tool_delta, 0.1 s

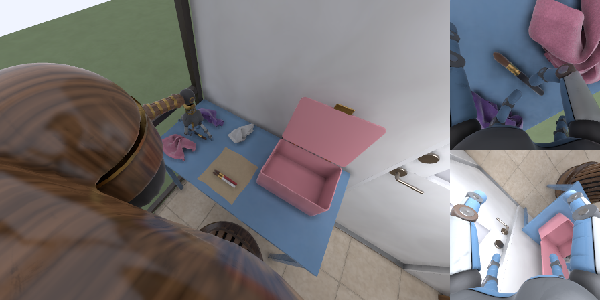R 771 396 85, 0 100 0, -82 0 58, 195, tips 0 -110 179, 109 0 179, 0 109 179, -109 0 179. L -201 856 686, 0 100 -1, -58 -1 -81, 30, tips 0 25 163, 146 0 158, 0 -24 163, -143 0 160. Base. Head 35 58. Camera 1685, 0 85 53, 100 0 0

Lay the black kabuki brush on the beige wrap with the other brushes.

R500500500 L501500505500500500499t500500500i501500500m500500500r496500496 B500500500 E499500
